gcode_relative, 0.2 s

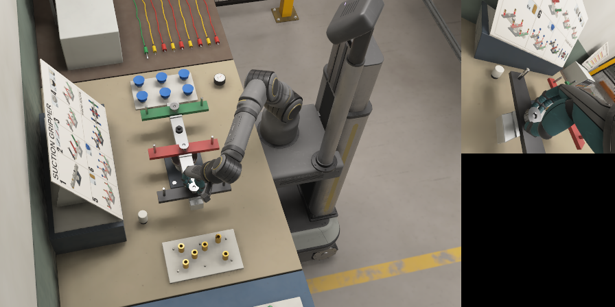R 420 280 941, 0 0 -100, 61 -80 0, 24, tips 12 21 104, 20 57 105, 6 57 105. Base. Camera 602 1211 2491, -17 -54 -82, -97 23 5

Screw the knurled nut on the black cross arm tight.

G91 G1 X0.0 Y0.8 Z0.9 A0.2 B-0.3 C10.1 S25.2
M100 (thumb) -0.1 -6.2 1.0
M100 (index) 0.0 3.9 0.9
M100 (middle) 0.0 2.0 0.0
